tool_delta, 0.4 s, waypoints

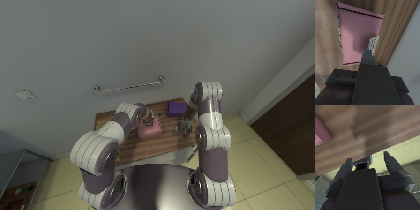R 193 764 390, 0 100 0, 100 0 0, 94. L -73 763 493, -9 92 39, -20 -40 90, 0. Base. Head 0 48. Camera 904, 0 75 67, 100 0 0

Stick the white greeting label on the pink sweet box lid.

R500500500500500500500 L502482505491500500499 B500500500
